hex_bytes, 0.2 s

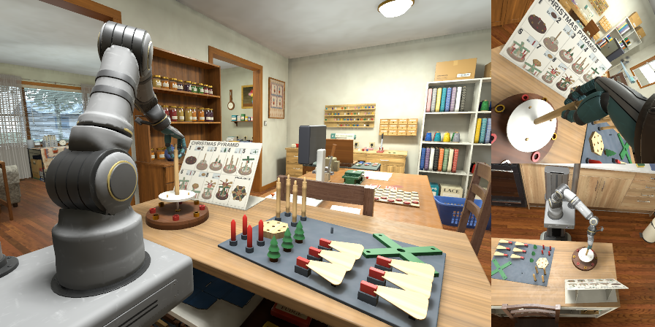R -254 113 902, 1 100 1, 69 -1 73, 9, tips 13 28 105, 20 49 106, 5 50 106. Base. Camera 1190, 0 16 99, 100 0 0

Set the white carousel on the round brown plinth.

80180583B800800800FFF800800800800800800800800800800800800
